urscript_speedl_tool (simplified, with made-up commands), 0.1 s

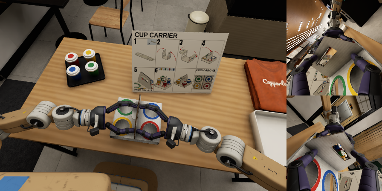R 10 522 191, -93 13 33, 10 -80 60, 90, tips 0 -54 146, 0 53 147. L -25 522 196, 99 13 4, -8 80 -60, 91, tips 0 54 146, 0 -54 147. Base. Camera 678, 3 87 49, 100 -3 0

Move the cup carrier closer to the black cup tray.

right: speedl(in_tool([0.006, -0.002, -0.005, 0.00, 0.00, 0.00]), a=5)
right: rq_move(103)
right: set_thumb([0.000, 0.000, 0.000])
right: set_index([0.000, 0.000, 0.000])
left: speedl(in_tool([0.008, 0.002, 0.002, 0.00, 0.00, 0.00]), a=5)
left: rq_move(102)
left: set_thumb([0.000, 0.000, 0.000])
left: set_index([0.000, 0.000, 0.000])
set_base([0.003, 0.020, 0.02])
